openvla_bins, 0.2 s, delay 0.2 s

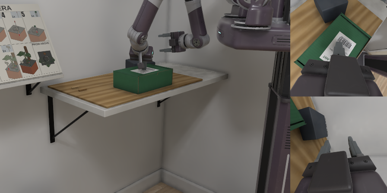R 85 -262 1721, -73 -5 68, -10 -98 -17, 60. L -4 -137 1581, 11 48 87, 98 9 -18, 0. Base. Camera 434, 3 -96 -29

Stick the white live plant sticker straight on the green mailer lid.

128 128 128 128 128 128 162 140 124 140 128 128 128 0 128 128 128
